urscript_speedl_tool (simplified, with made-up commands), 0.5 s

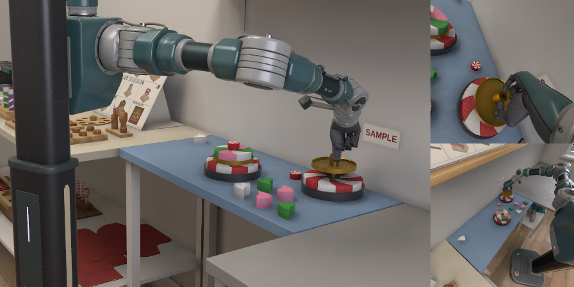R 326 421 1526, 1 100 3, 18 -3 98, 9, tips 18 30 107, 19 63 109, 7 45 63, -10 43 56, -22 42 51. Base. Camera 1307, 1 24 97, 100 -3 0

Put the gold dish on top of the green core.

speedl(in_tool([0.000, -0.001, 0.047, 0.00, 0.00, 0.00]), a=5)
rq_move(233)
set_thumb([-0.002, -0.026, 0.012])
set_index([-0.001, 0.029, 0.014])
set_middle([0.000, 0.000, 0.000])
set_ring([0.000, 0.000, 0.000])
set_little([0.000, 0.000, 0.000])
set_base([0.000, 0.000, 0.000])
